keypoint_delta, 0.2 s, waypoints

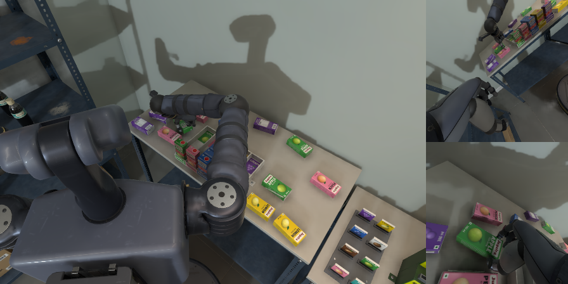R -124 840 795, 0 100 0, 83 0 56, 27, tips 15 17 124, 15 75 125, 6 43 71, -10 40 63, -21 39 57. L -571 697 529, 0 100 0, -69 0 -73, 37, tips 15 -11 124, 15 -83 125, 6 -43 74, -10 -40 66, -22 -39 59. Camera 877, -1 77 64, 100 1 0

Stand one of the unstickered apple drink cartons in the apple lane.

R501460500512500507488500491t500507499i501493499m500500498r500500497l501501498 L500500499497500498503500504t500500500i500500500m500499500r500499499l500500499
